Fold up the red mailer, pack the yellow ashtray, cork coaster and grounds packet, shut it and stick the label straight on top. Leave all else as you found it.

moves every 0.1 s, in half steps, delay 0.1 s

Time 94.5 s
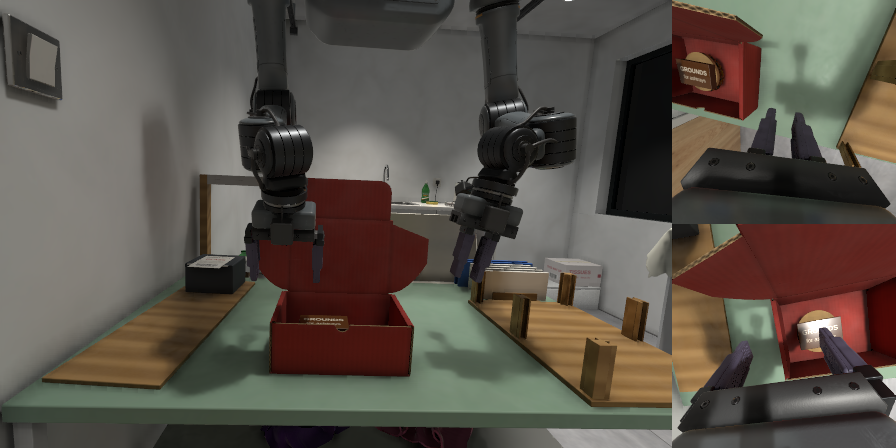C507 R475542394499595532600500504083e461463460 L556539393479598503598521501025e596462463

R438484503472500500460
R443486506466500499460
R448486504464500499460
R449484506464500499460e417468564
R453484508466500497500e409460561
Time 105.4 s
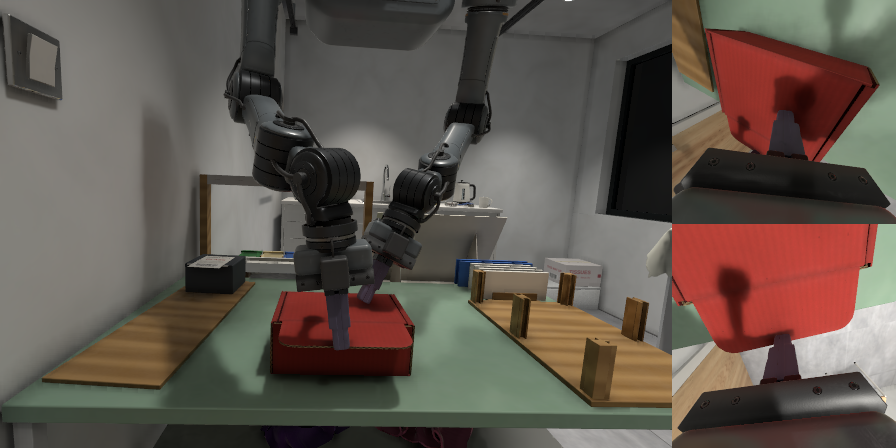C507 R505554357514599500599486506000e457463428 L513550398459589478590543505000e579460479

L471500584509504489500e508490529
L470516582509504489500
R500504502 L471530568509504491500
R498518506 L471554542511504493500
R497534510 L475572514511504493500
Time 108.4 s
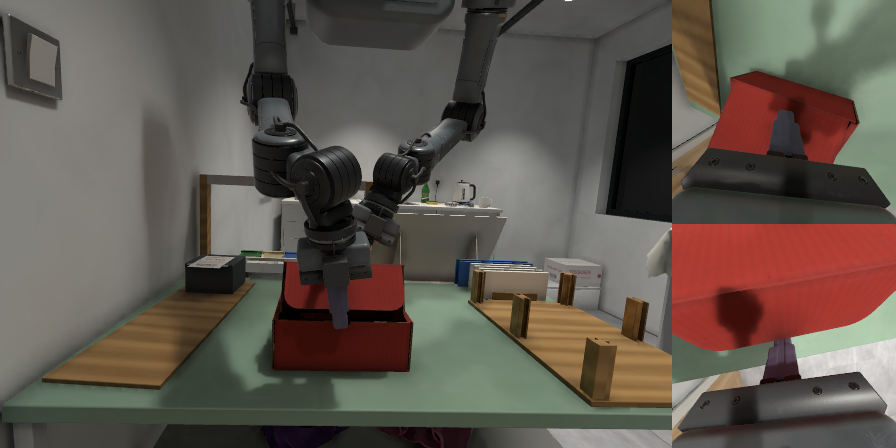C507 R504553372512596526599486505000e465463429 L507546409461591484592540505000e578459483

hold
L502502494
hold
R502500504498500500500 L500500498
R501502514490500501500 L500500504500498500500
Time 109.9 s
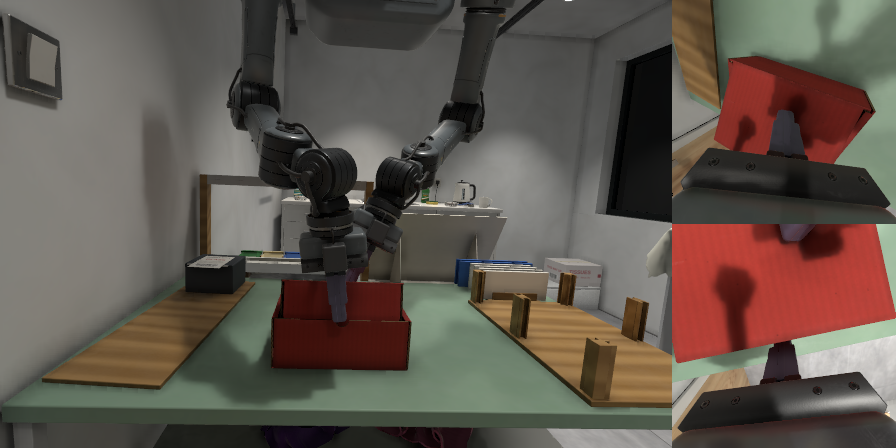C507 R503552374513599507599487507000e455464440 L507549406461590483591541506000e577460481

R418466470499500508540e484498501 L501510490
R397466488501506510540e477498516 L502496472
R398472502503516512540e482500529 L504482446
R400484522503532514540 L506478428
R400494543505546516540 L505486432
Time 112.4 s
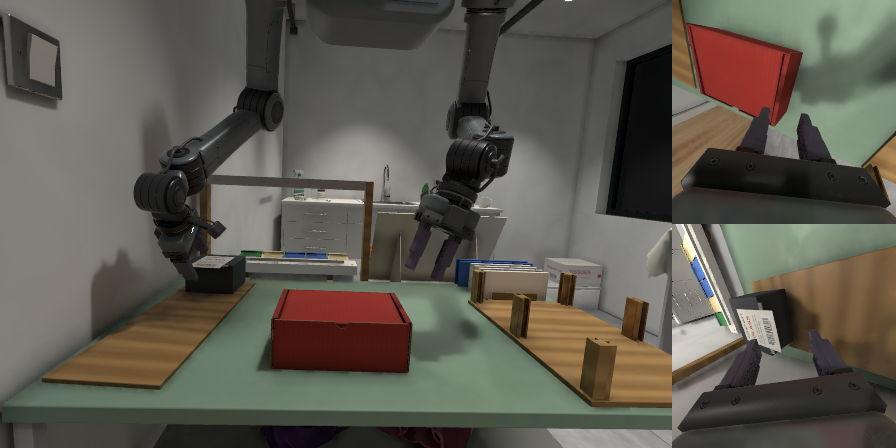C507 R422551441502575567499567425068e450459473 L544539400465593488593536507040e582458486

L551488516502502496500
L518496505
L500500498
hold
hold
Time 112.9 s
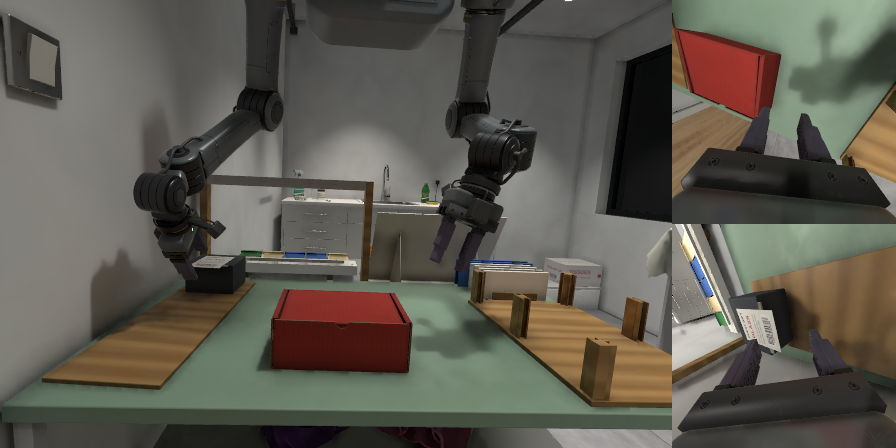C507 R422551441502575567499567425068e450459473 L551537402467594489594534506040e583457488

hold
R499502534
R501504566500502502500
R503504570
R501502544
R501500518
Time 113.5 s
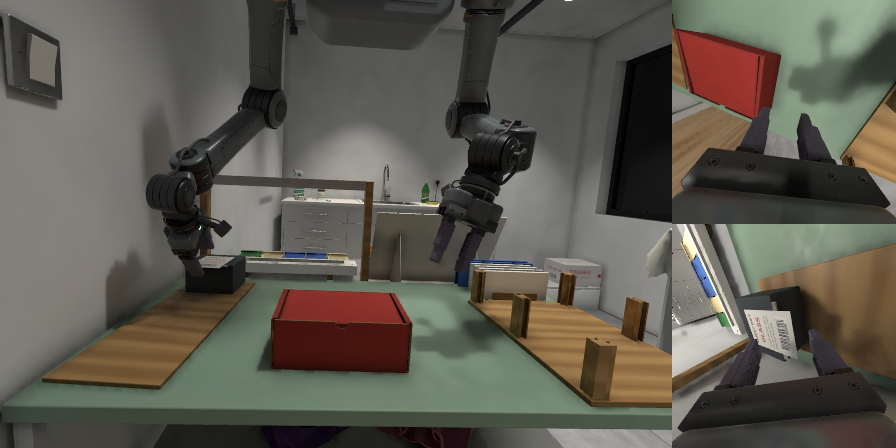C507 R422551453501575566498566425068e451455482 L551537403467594489594534506040e583457488

hold
R500500502
R500500500500500500460
R500500500500500500460
R500500500500500500460
hold
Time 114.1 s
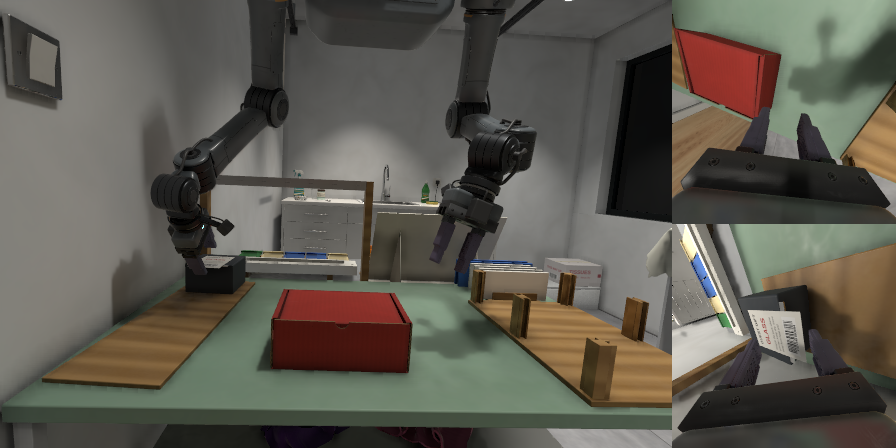C507 R422551454502575566498566425068e452455483 L551537402467594489594534506040e583457488

hold
R500500500500500500460
R500500502502500498460
R499500510502500498468
R501502512
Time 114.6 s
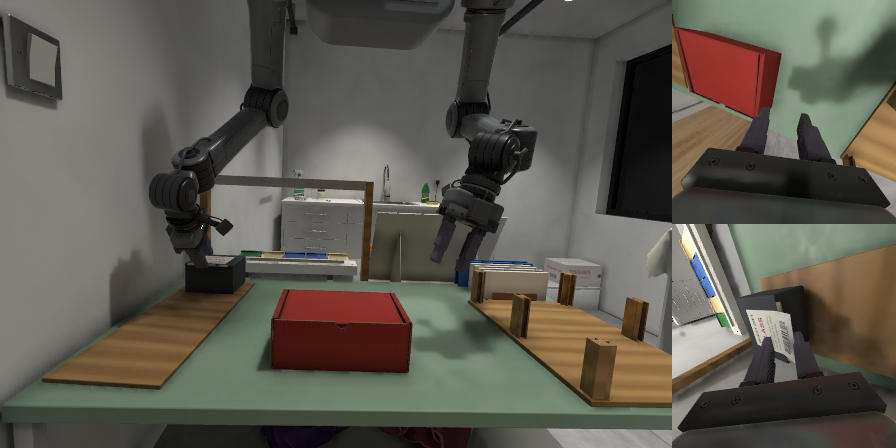C507 R422551452502576566498566424016e452455482 L551537402467594489594534506040e583457488

hold
R501504518
hold
hold
hold
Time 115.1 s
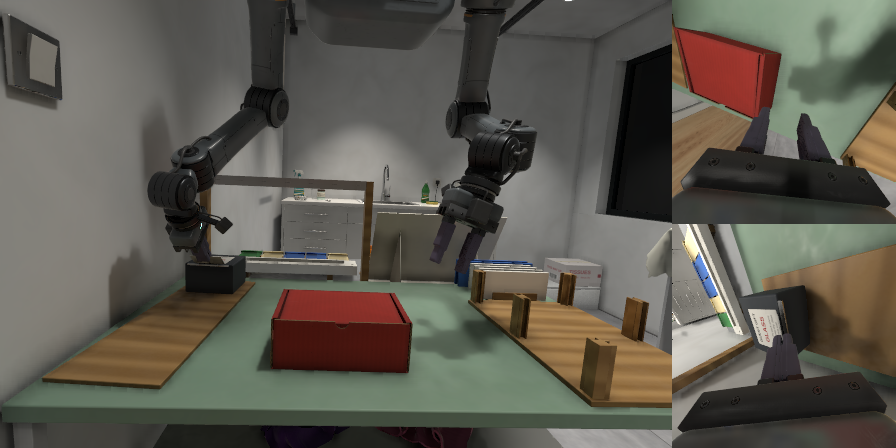C507 R422550453502574567498567426001e452455482 L551537402467594489594534506040e583457488

R499496508485498509500
R500478500471498516500
R499468488462498519500
R504460478462498519500
R522454470465496515500
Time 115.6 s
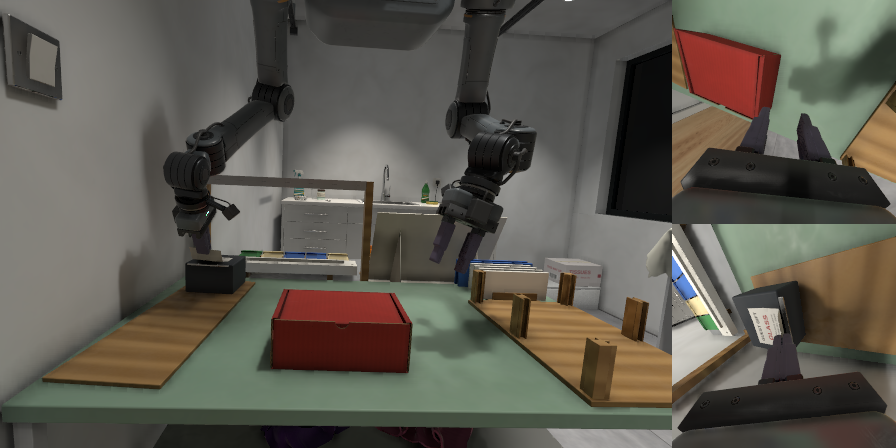C507 R423543451491588547493546412000e454446496 L551537402467594489594534506040e583457488

R542448455465496511500
R557446442465496507500
R569450439467494506500e413454529
R583462442476496500500e400476500
R590474447486496495500e420504474
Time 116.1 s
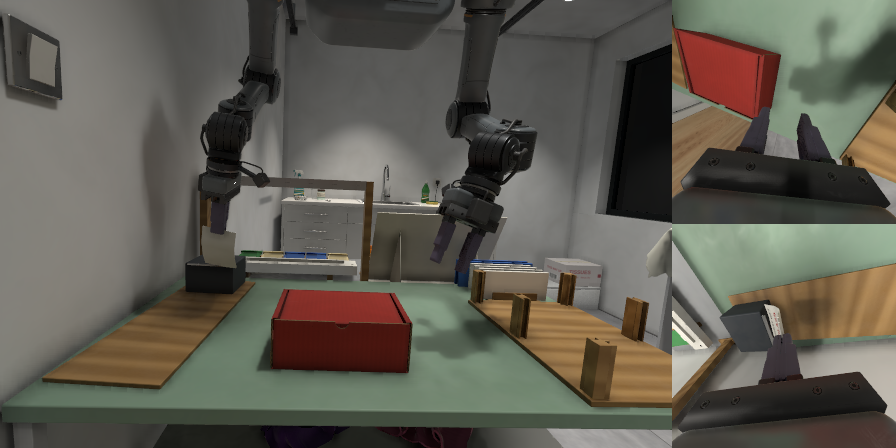C507 R439530437484597519494518402000e437434506 L551537403467594489594534506040e583457488

R598488447490496493500
R600498452495496492500
R600500453497498492500
R604500452497498492500
R602500452495496492500
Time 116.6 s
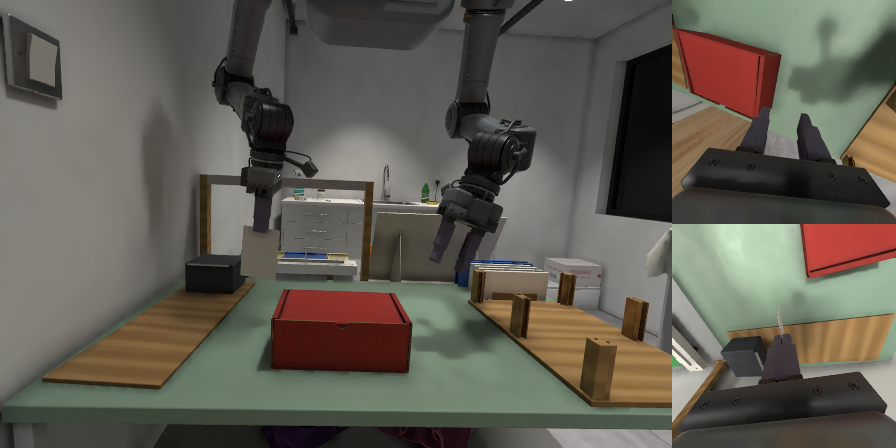C507 R467528424490599513498513401000e427445489 L551537403467594489594534506040e583457488

R602500452495496492500
R602498454495496492500
R604498452495498492500
R602498454497498492500
R596498455497496492500
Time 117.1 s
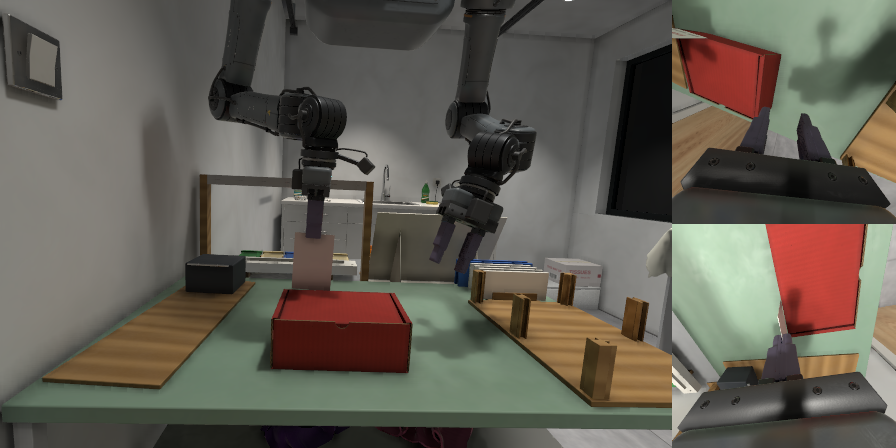C507 R495528411497600508502508400000e435457470 L551537402467594489594534506040e583457488

R560498473
R519500491
R498502502500500498500
hold
hold
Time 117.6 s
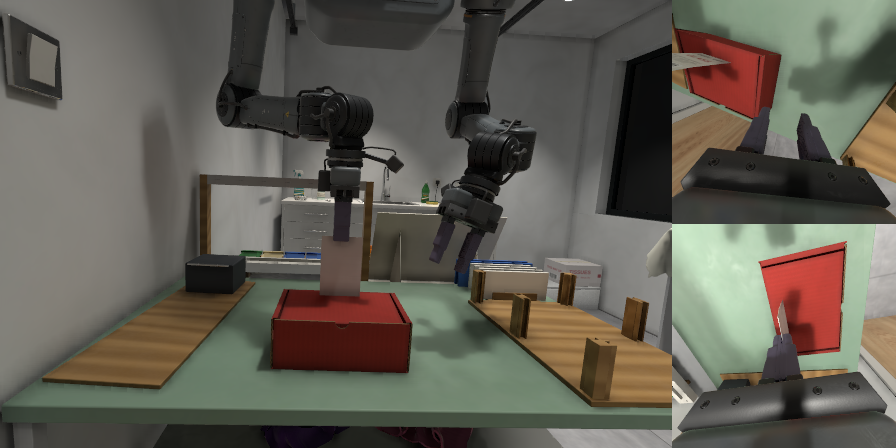C507 R503528408500600507504507400000e439459467 L551537403467594489594534506040e583457488

R500512496502500500500
R501524490504500500500
R500532480506500500500
R500532470506500500500
R501538462506500500500
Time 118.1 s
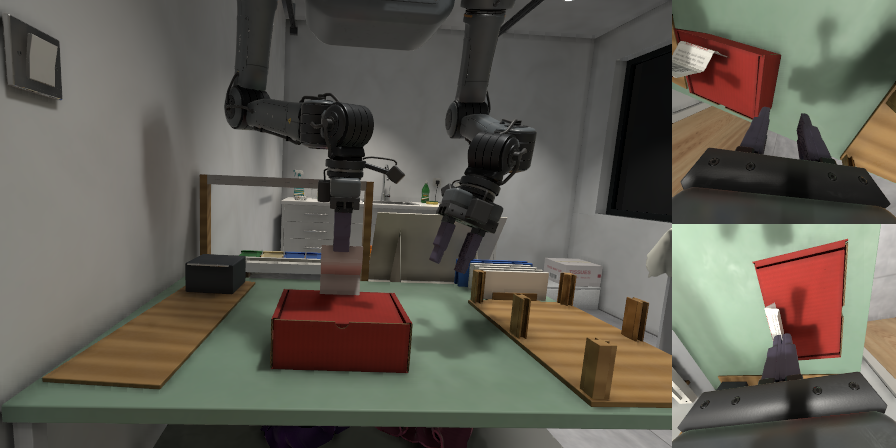C507 R503534403499599511504511401000e446461465 L551537403467594489594534506040e583457488

R501544460506500500500
R501542460506500500500
R501538464506500500500
R500534468504500498500
R500532474504500498500
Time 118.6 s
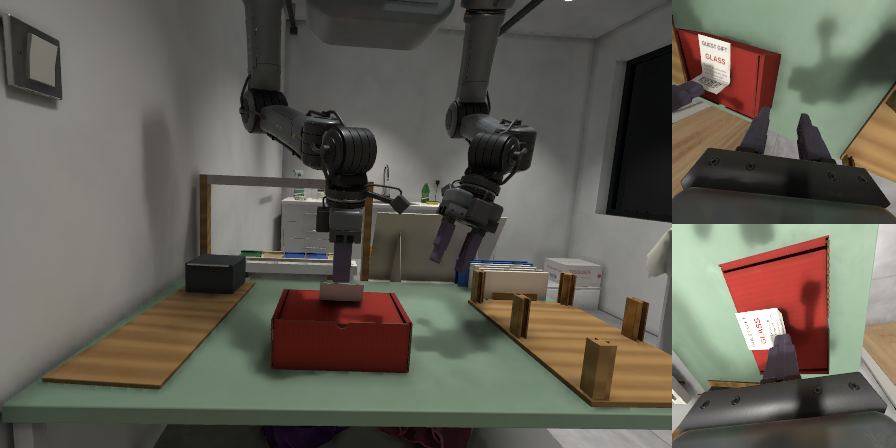C507 R504545393499599517504517401000e457463457 L551537402467594489594534506040e583457488

R499520486504500500500
R500508494
hold
hold
R499500544496500500500
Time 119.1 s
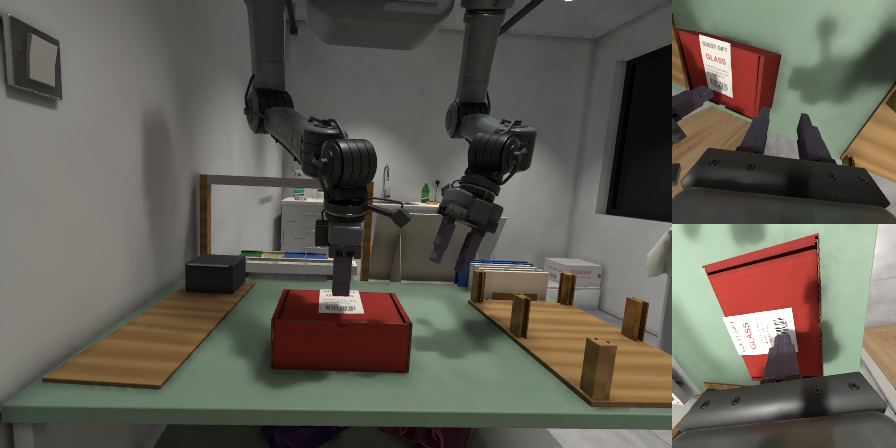C507 R504548391499598518504518402000e459464454 L551537403467594489594534506040e583457488

R499504586490502499500
R496520606492502499500
R497532588494500500500
R500532548
R501526518
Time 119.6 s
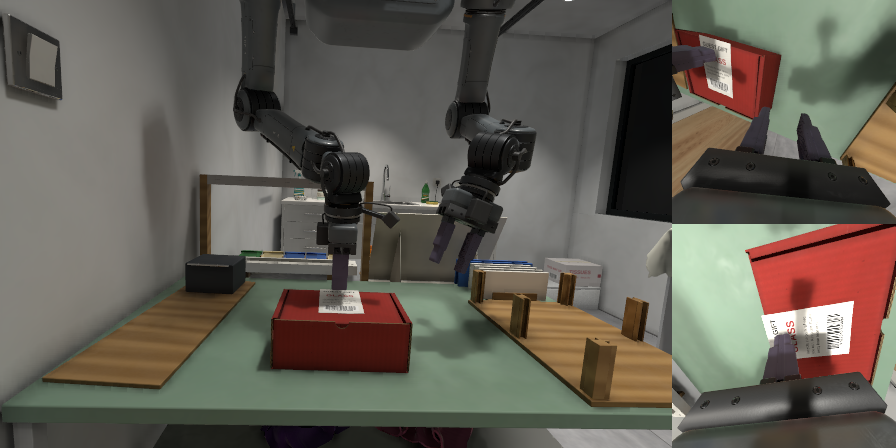C507 R503553412500599512503512401000e449461467 L551537403467594489594534506040e583457488

R502514500
R502506498
R500496496500500500500
R501488490
R503488464
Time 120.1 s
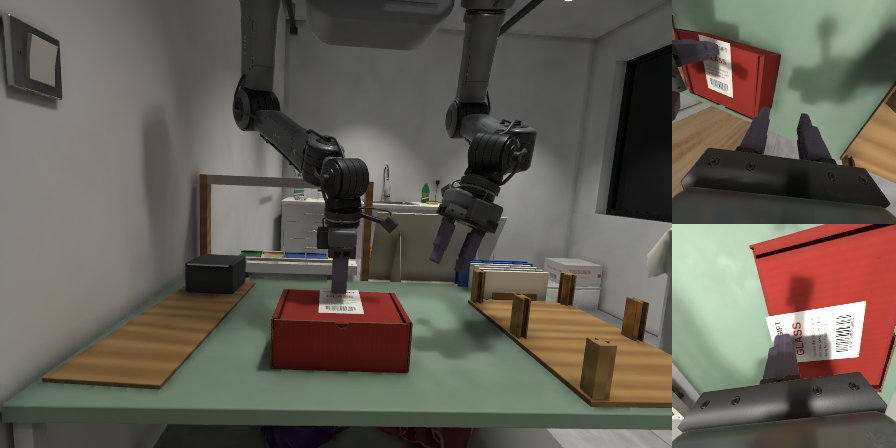C507 R503553412500599512503512401000e449461467 L551537403467594489594534506040e583457488

R502496442
R501510456
R499518486
R500514502
R500504500
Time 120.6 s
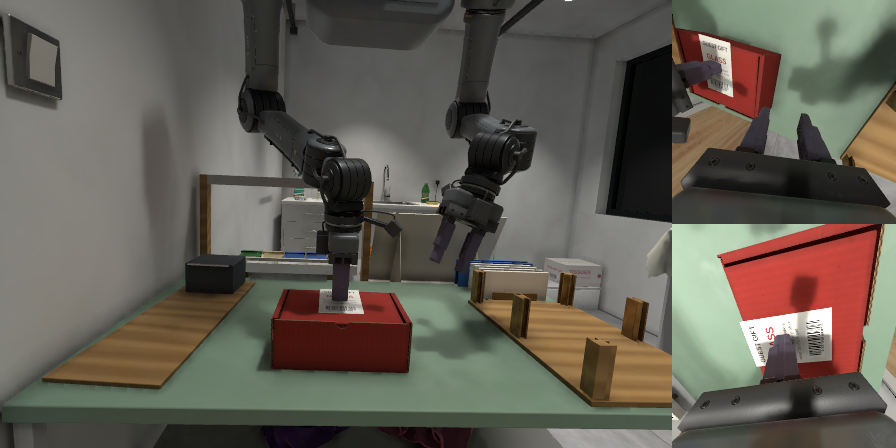C507 R504554404500599512503512401000e453462462 L551537403467594489594534506040e583457488

R500496498
R499486492
R501488462
R501498438
R502510452
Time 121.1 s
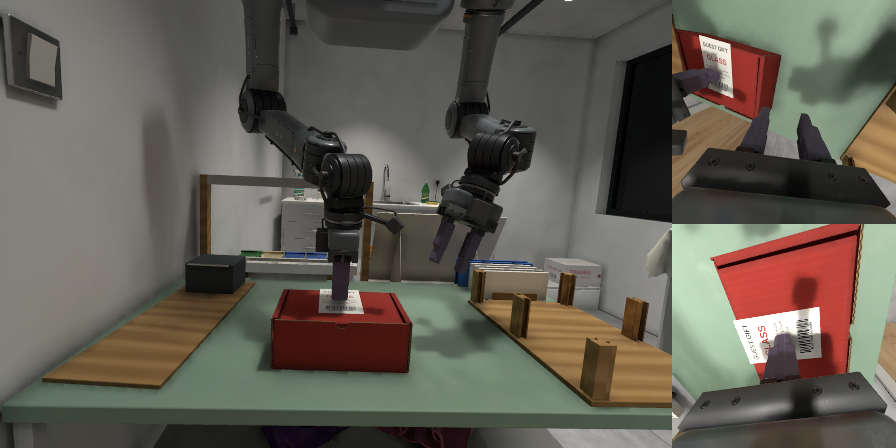C507 R504553396500599512503512401000e456463458 L551537403467594489594534506040e583457488

R501518484
R500514502e497502492
hold
R500494500
R500486498
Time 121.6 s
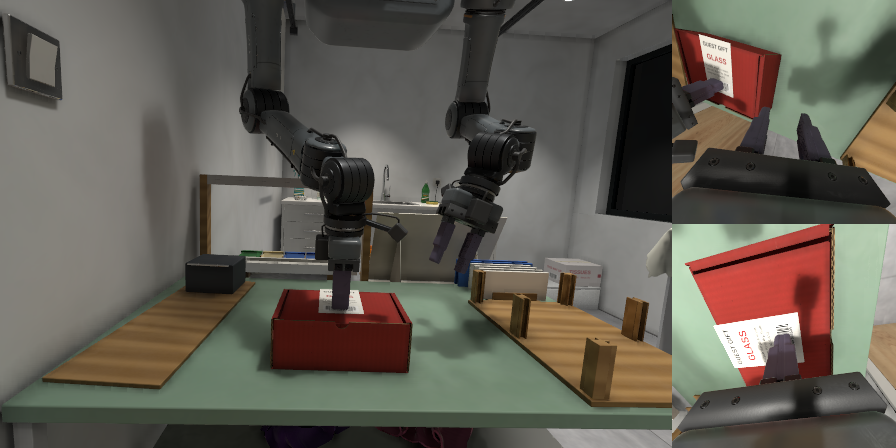C507 R504554394500599512503512401000e456464455 L551537403467594489594534506040e583457488

R500486498
hold
hold
hold
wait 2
R492466499500500500540
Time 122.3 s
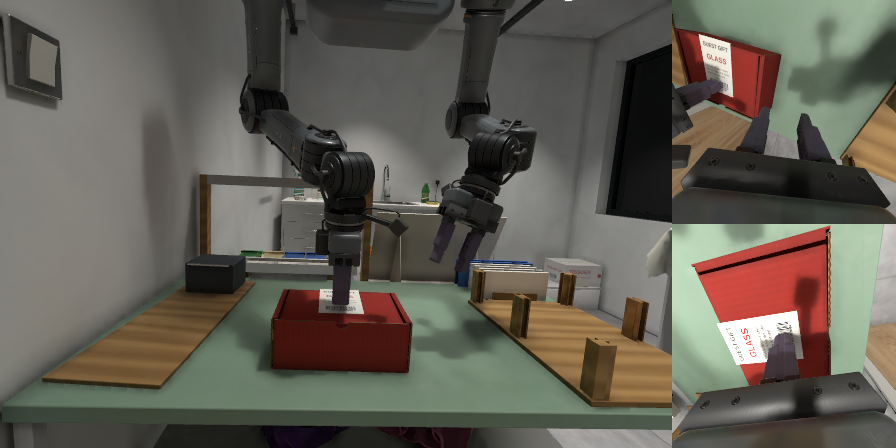C507 R504553394500599512503512401000e456464456 L551537402467594489594534506040e583457488

R480434500
R452442500
R424464500
R408476501502500500500
R406478501
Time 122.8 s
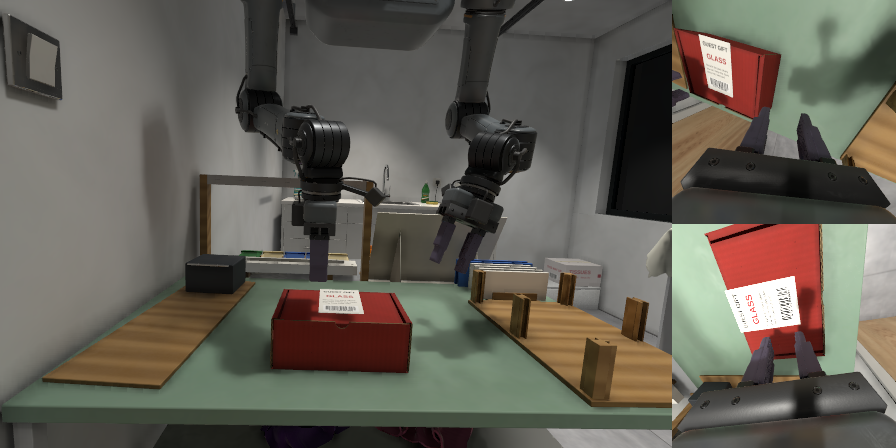C507 R488540394500599513503513401040e452461466 L551537403467594489594534506040e583457488

R408478501
R408478499
R406480501502500500500
R412480499
R446488500
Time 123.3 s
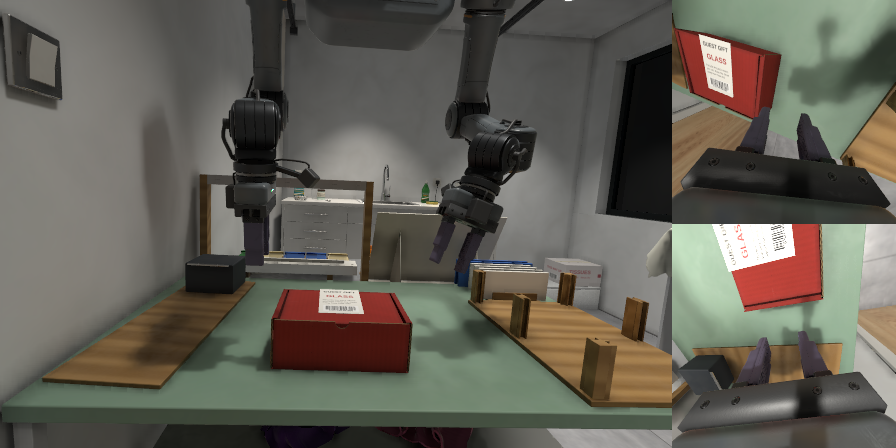C507 R463534394500599514503514401040e457459474 L551537402467594489594534506040e583457488

hold
hold
hold
R500500500
hold
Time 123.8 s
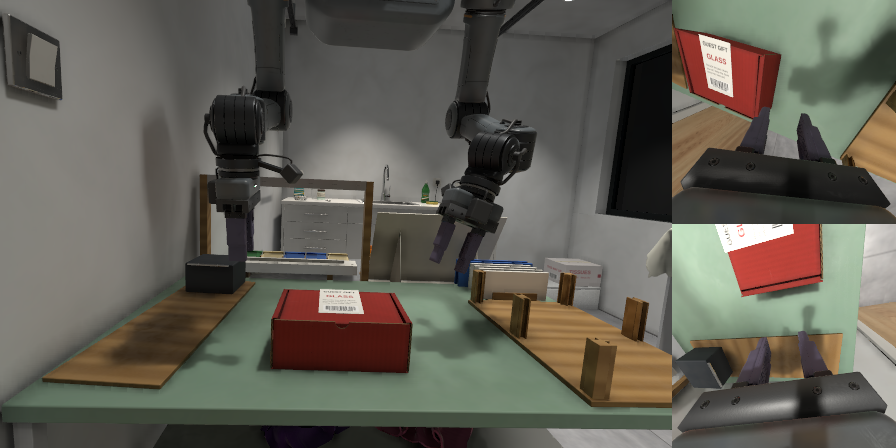C507 R461534394500599514503514401040e457459474 L551537402467594489594534506040e583457488

R502500500
hold
hold
hold
hold
hold
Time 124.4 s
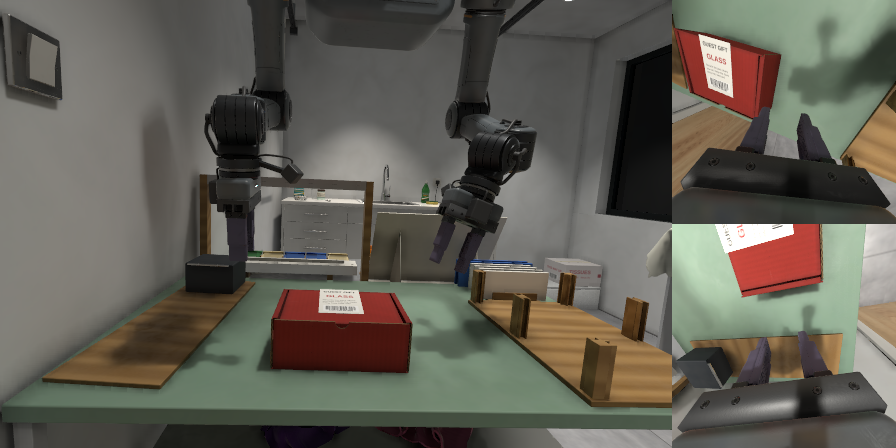C507 R461534394500599514503514401040e456459474 L551537402467594489594534506040e583457488

hold
hold
hold
hold
hold
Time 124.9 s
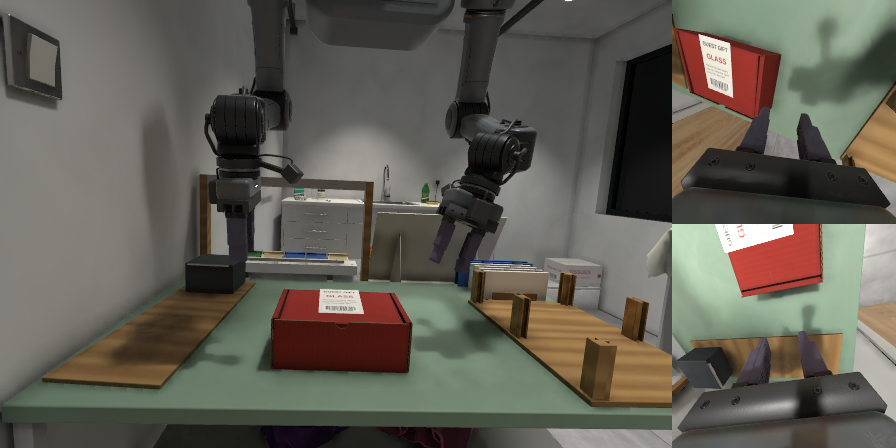C507 R461534394500599514503514401040e456459474 L551537402467594489594534506040e583457488

done
